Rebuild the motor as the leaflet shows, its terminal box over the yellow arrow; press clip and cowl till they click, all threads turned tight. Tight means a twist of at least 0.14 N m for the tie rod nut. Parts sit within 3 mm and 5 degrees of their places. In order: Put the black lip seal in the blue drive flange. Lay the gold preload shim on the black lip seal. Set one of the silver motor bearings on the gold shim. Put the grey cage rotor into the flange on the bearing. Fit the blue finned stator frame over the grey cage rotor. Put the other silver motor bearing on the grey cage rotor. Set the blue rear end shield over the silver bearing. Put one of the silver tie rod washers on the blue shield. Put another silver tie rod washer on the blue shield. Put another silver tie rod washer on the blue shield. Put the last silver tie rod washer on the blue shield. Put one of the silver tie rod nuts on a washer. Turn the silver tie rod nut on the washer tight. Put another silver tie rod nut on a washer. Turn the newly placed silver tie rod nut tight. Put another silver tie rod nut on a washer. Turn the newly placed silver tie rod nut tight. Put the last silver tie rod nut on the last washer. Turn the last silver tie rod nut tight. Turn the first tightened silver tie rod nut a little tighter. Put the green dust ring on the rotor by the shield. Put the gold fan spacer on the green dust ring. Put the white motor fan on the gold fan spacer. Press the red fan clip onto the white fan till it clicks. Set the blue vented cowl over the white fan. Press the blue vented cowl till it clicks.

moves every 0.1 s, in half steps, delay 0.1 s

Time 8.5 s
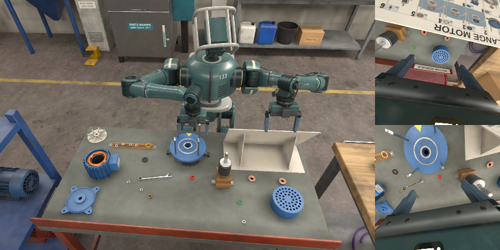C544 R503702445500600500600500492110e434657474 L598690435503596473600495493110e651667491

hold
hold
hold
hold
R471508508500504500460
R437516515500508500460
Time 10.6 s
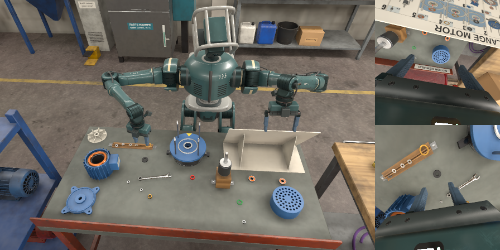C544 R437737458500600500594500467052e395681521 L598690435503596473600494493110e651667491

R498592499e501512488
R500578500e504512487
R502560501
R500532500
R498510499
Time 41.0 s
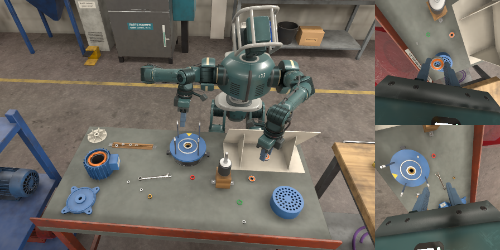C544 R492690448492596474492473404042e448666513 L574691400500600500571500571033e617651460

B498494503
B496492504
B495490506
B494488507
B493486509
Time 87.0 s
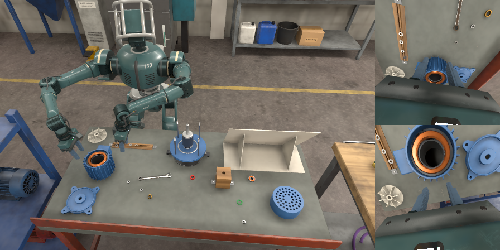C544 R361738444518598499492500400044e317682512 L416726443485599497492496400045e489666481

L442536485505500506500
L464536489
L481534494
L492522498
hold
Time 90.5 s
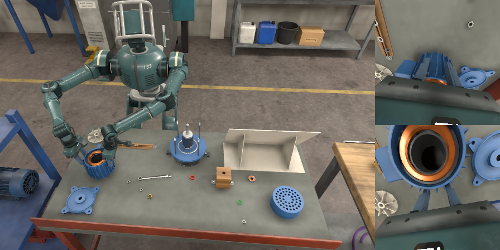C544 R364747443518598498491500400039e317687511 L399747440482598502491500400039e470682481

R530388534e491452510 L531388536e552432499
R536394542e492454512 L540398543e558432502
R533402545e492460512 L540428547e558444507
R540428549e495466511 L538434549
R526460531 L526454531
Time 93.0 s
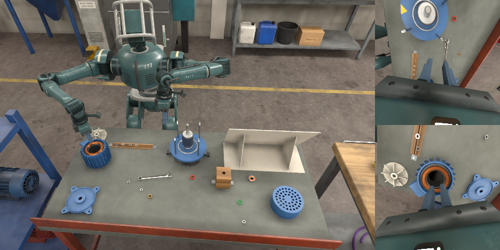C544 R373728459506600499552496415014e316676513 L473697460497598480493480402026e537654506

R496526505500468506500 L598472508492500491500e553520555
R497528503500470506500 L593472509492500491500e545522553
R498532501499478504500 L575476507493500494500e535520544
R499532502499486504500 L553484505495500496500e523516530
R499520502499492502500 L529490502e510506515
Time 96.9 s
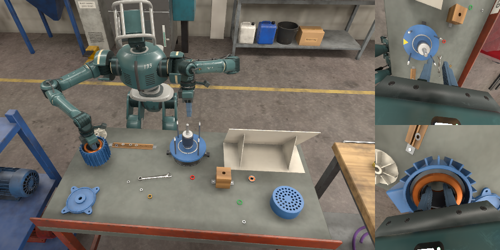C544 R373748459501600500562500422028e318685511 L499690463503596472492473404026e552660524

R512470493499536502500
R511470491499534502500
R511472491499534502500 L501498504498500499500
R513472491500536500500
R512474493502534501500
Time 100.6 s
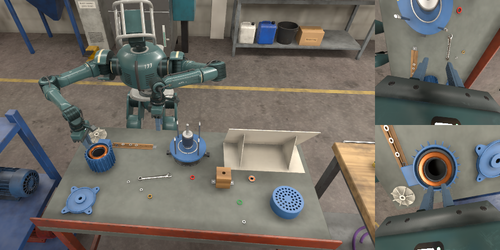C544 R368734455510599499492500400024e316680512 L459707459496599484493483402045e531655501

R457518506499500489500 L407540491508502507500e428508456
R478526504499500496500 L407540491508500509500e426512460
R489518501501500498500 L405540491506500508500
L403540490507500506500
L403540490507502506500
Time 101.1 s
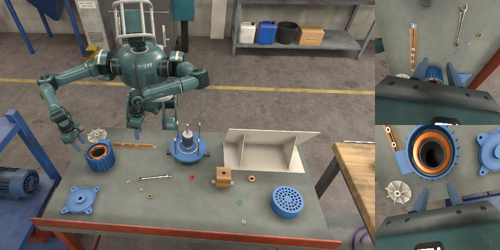C544 R359738456518598498492500400045e309683521 L432718456489599491493491401045e511658488

L407540491507502506500e419528476
L407540489506500508500e418528482
L407540489506500508500e416532488
L423538492507502506500
L442536493505502504500
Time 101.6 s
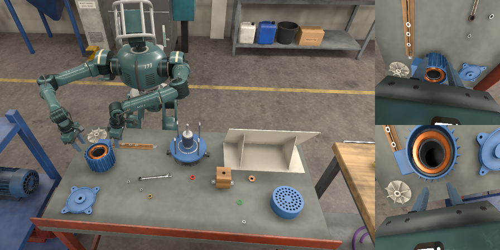C544 R359738456518598499492500400045e309683521 L406730453483599499492497400045e487666481

L464534496503500503500
L480534496
L492522498
hold
hold
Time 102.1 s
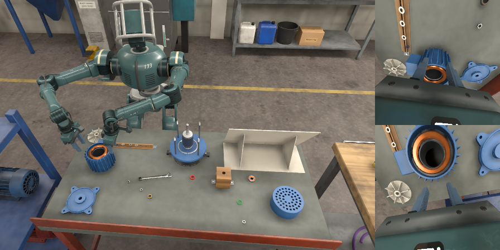C544 R359738455518598498492500400045e309684521 L399737452482598501492500400045e477673481

hold
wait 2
R501512498 L499516498
R501526496e504504495 L495534496
R503532497e504502495 L492544498500498500500
R505532497e503508497 L492542500
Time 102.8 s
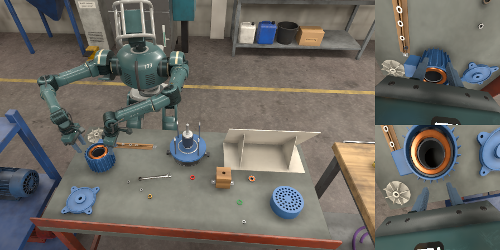C544 R359740455518598499492500400045e309684520 L399741451482598501492500400045e476675480

R506532500 L493542502
R506532500 L491538502
R506532500 L496522501
R506528500 L500506500
R504516501
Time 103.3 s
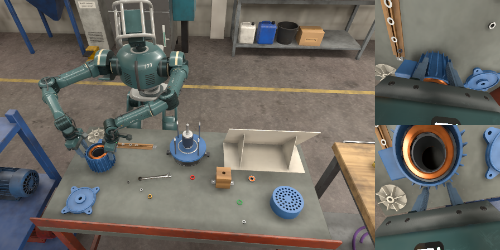C544 R361749455518598499492500400045e310687519 L397751451482598501493500400045e474681480

L500500500
hold
R500500500500500500481 L500500500500500500481
hold
hold
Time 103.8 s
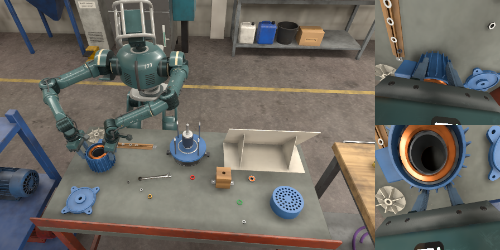C544 R362752455518598499492500400044e311688519 L397751451482598501493499400039e474681480

R500500500
hold
hold
R500484500 L500484500
R500470500 L500468500
R500456500 L500454500e504474501
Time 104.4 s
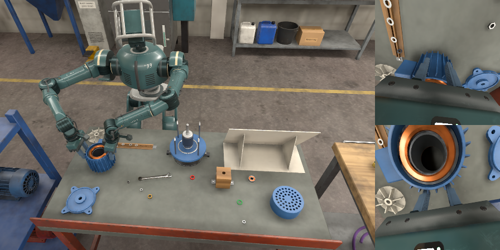C544 R362751455518598499492500400039e311688519 L397751451482598501493500400039e474681480

R500448500 L500448500e501466502
R499454502 L501454502e506474502
hold
hold
hold
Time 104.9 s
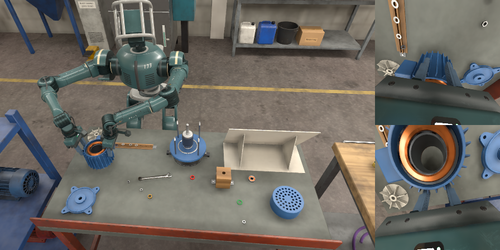C544 R361744454518598498492500400039e310685519 L397744451482598500493499400039e475676481

R501464502 L501464502
R505440504 L501440504
R512424508 L508424509
R520424516 L516424517
R529424523 L524424524e532454505
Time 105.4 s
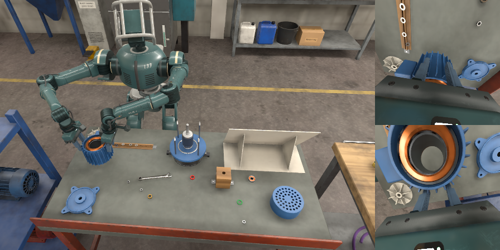C544 R363734455518598498492500400039e310682519 L398733452482598501493499400039e476672481

R535424531 L530424532e536452506
R538424534 L534424535e540456507
R540424533 L534424533e541458510
R540424533 L534426533e540460512
R540424533 L535424535e540466512
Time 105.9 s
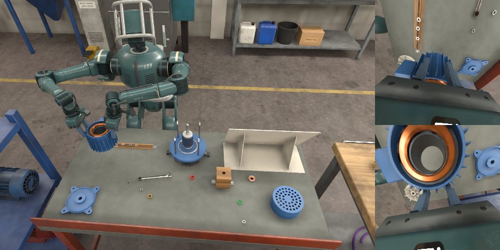C544 R371716463518598498492500400039e311676519 L406716460482598500493499400039e487661483

R540424535 L535424535e538468513
R540424533 L534424533e537464517
R539424532 L534426533e534464518
R540424533501500498500 L534426535e534466520
R542426535 L537428536e536470521
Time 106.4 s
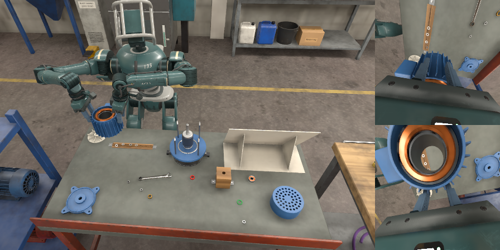C544 R380699471517599498492500400039e313667518 L416698468482598500493499400039e497652487

R546430536 L539432538e537474521
R549436539 L542438542e541474524
R552444542 L545446545e545478526
R552456544 L547458545e545486524
R552466542e521472494 L546468543502502501500e546492522
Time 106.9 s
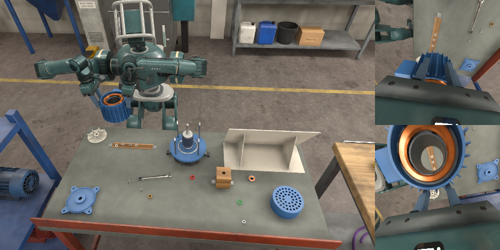C544 R392685482517599498492499400039e319659515 L428684478482598500493498400039e508645493

R552476542e521474492 L546478543e546498522
R552482542e524476490 L545484545e548500522
R547486539e522482490 L541488539e542502521
R537488530e517486491 L530490532e533502516
R522490517e510492495 L515492519e518502509
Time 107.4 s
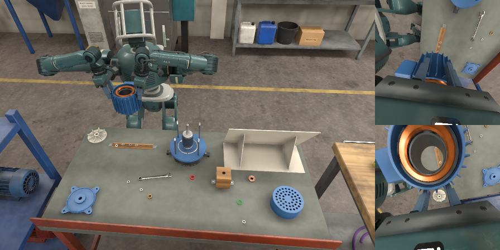C544 R404682493517599498491499400039e325653513 L440681489482598500493498400039e521645499

Re504496499 Le506500502
hold
hold
hold
B500502500
B501506500
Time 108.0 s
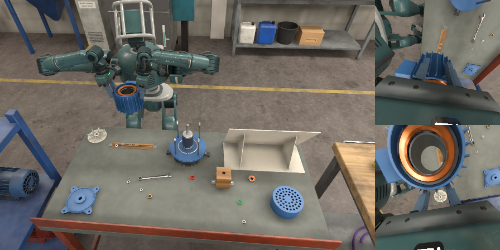C544 R405682494517599498492499400039e326651512 L441681490482598500493499400039e523645500

B503510500
B504514500
B505518500
B506522500
B506525500
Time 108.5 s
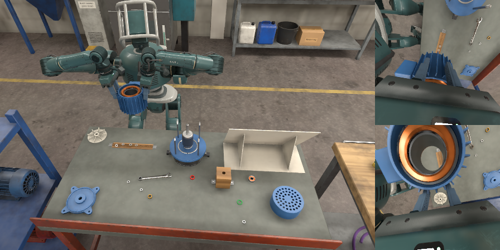C544 R411682492517599498492499400039e332651510 L447681488482598500493499400039e529645498

B507528500
B508530500
B508532500
B508534500
B509536500
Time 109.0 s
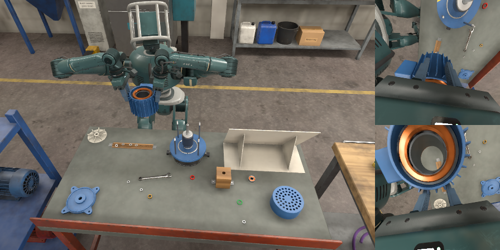C544 R427682486517599498492499400039e348651505 L462681483482598500493499400039e544645493

B510537500
B510537500
B509537500
L497490503 B509537500
B509536500
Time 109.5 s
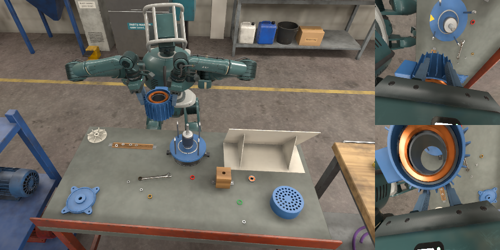C544 R447682479517599498492499400039e368651498 L483681476482598500493499400039e564645486

B509535501
B509533501
B508530500
B507528499
B506526500
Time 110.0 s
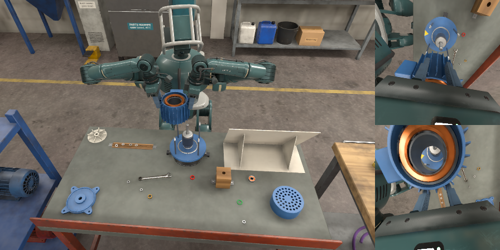C544 R466682473516599498492499400039e386651491 L501681470482598500493499400039e583645480

B506522500
B505519500
B504515500
B503511500
B502507500
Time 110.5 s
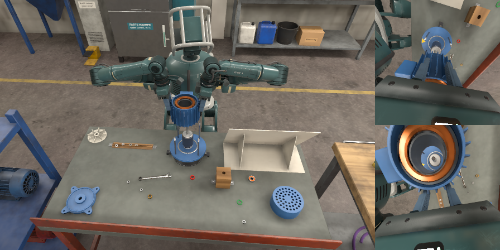C544 R477682469516599498492499400039e398651487 L513681466482598500493499400039e594645476

B501504500
hold
hold
R501506502 L494508505
R499522504 L493524504501502502500
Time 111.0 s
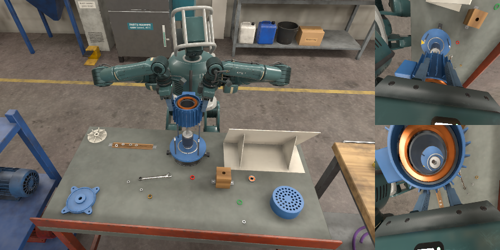C544 R479682469516599498492499400039e400651487 L515681465482598500493499400039e596645475

R499524502 L493526502
R501520502 L495522503
R504518501501500496500 L497520503
R504518501 L497520503
R504518501 L497520503
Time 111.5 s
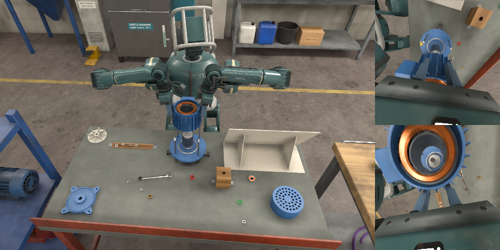C544 R478691469516599498492499400039e397656486 L514690465482598500493498400039e597649473

R504518501 L497522503
R504520501 L497522503e504512495
R504518501 L498520501e503510497
R504518501 L497520503e501510496
R506516502 L497518503e501510496
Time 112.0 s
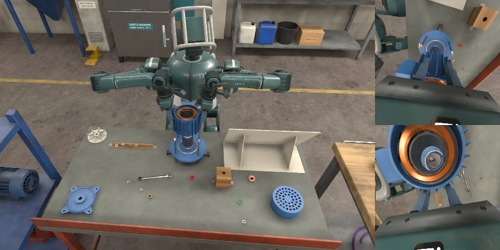C544 R478699469517599498491499400039e396659486 L514698465482598500493498400039e598652472

R506506502 L497508503e501506496
Le501502498
hold
hold
R506498502503500497500 L497500503503502503500
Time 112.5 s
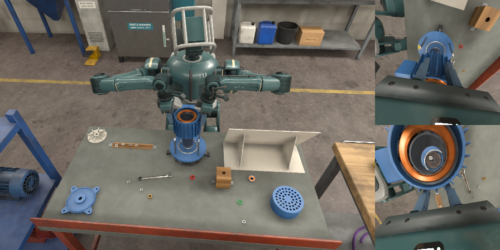C544 R478703469517599498491499400039e396661485 L514702465482598500493498400039e598653471

R507508504505500497500 L499510504506502502500
R507514504 L499516504
R506514502503500497500 L497518503e501510496
R504516501 L494518505e502512494
R504518501 L497520503e499510496
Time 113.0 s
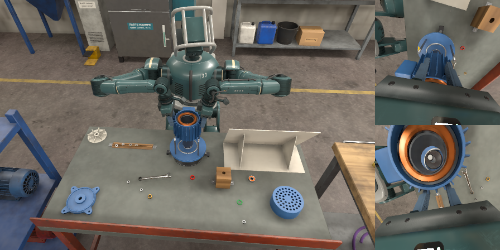C544 R478708469516599500491501400039e396663485 L514707465482598502492500400039e598656470

R506520502 L497522503e501510496
R506526502 L497528503e500514494
R506536502 L497538503e498520491
R504542501 L495546503e498520491
R505546504 L494548505e495522490
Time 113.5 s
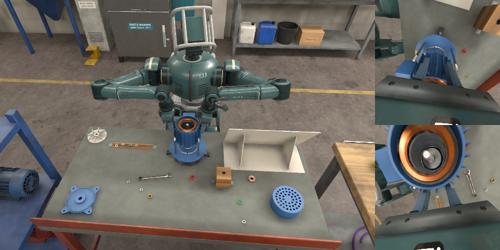C544 R478719469516599499491501400039e395668484 L514718465482598501492500400039e598660469

R505544504 L496546505e496524491
R506534502 L496536505e498520493
R506522502 L496524505e497516495
R505512504 L494514505e497512495
R505510504 L494512505e499510496
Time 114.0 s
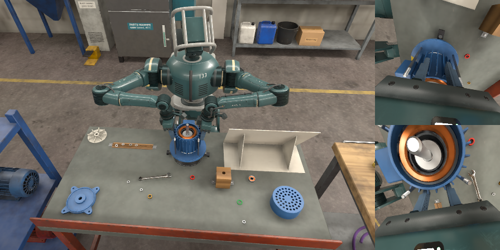C544 R478730469516599500491501400039e395674483 L514730465483598501492500400039e598666467

R506510502 L494512505e497506497
R506510502 L496512505e499508498
R505502504 L496506505503502503500e498504499
Le498506499
hold
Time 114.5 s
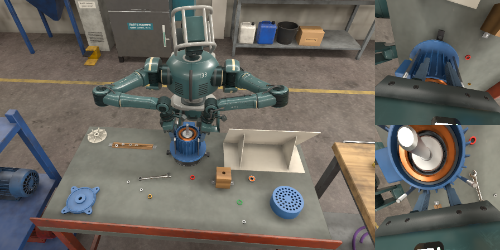C544 R479733469517599499491500400039e395676483 L514733465482598500492499400039e598667466

hold
R506508502503500497510 L494514505506502502510
R506508502503500497506 L494514505506502502506
L496512505504500501500
R501498502
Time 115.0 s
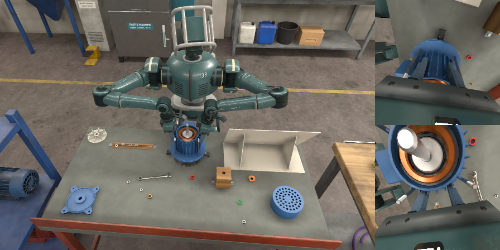C544 R479734469518598499491500400045e395676483 L513734465482598502491500400048e597668466

R501502502 L499500502
R501488502 L500474500e503484505
R501466502 L500442500e503466511
R501448502e501470504 L501418502e504456516
R501444502e500464506 L504406501
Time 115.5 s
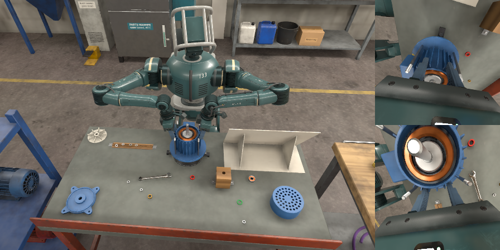C544 R479729469518598500491501400045e395675483 L513725465481598502492500400045e598664467

R499436502e502464507 L512398495499500498500
R500428500502500501507 L524404490497500497500
R500420500 L544416479495500494500
R500420500500500500500 L566432467492500493500
R500432500 L583452460488498492500
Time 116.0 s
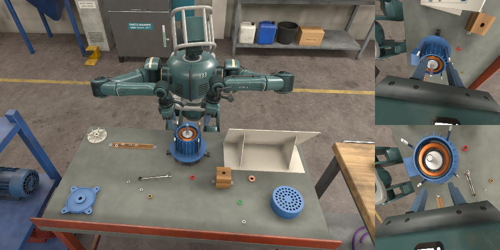C544 R479709469518598500491502400052e395665484 L521699462484599499492498400045e602654474

R500452500 L590472456486498490500
R500476500 L595484453484498489500e550512544
L596488451484498489500e549514546
R500500500 L595490453485500487500e543520540
L598490452485500487500e539522538
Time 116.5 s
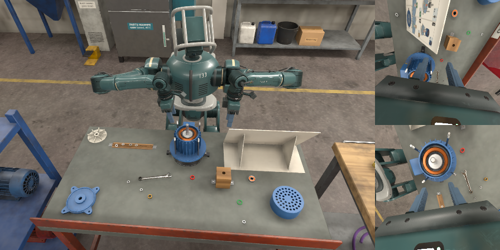C544 R479700470518598500491502400052e396660485 L547693450493599485493485401045e616657486

L598490452484498489500e536524540
L593490454484498489500e531522536
L576490462488498490500
L554492472492498493500
L529496486495500496500
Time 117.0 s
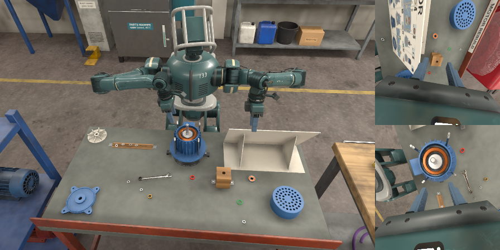C544 R479700469518598500491502400052e396660485 L571690439502596473492474404045e625663496

hold
L498500499
hold
hold
L500500500
B499500504
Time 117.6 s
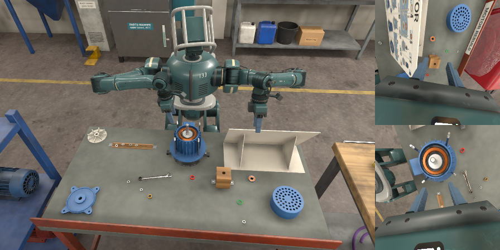C544 R479700469518598500491502400052e396660485 L573690438503596472492472404045e626664497

B495501516
B490501533
B486502548
B483502560
B481502564
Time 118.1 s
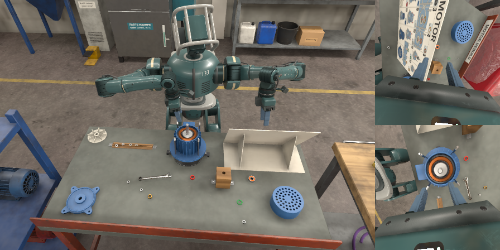C544 R489700472518598502502502400052e403660479 L587690452507596473503472404045e631664512

B481501564
B482501559
B485501549
B490501535
B495501518
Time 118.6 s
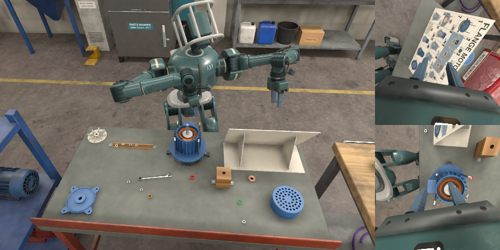C544 R507700480517598506524502403052e423660468 L607690482512596474524472407045e637664552

B499501510
B499501517
B496502534
B493503550
R501498502 B492503560
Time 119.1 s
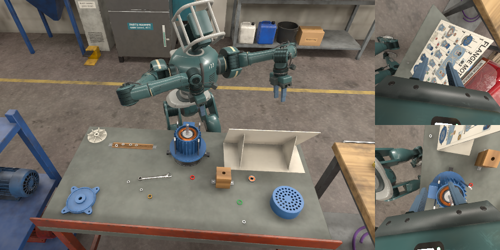C544 R515700483516598508533502406052e431660464 L614690493515596476532472409045e638664566

B491503564
B492504563
B493504557
B494503546
B496501530
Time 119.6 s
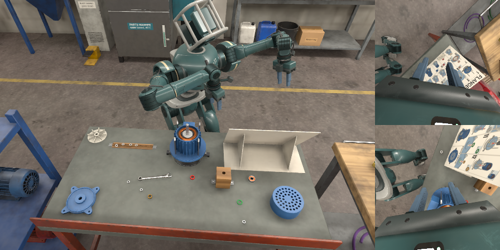C544 R534700492514598511554502416052e457660454 L628690525520596480552472419045e634664601

B498500513
hold
hold
hold
hold
